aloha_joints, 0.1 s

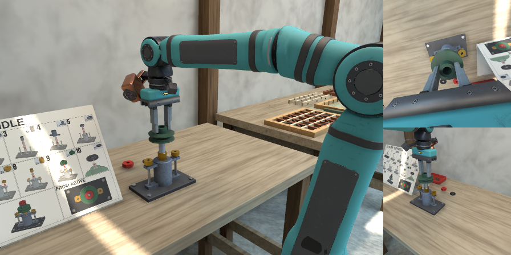R joints -16 -15 108 0 87 8, 481 120 200, 0 0 -100, -14 99 0, 36. Base. Camera -325 541 489, 80 -52 -31, -55 -84 0
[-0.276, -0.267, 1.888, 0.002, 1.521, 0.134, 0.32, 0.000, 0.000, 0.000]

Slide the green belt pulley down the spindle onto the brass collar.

[-0.276, -0.268, 1.930, 0.002, 1.479, 0.134, 0.23, 0.000, 0.000, 0.000]
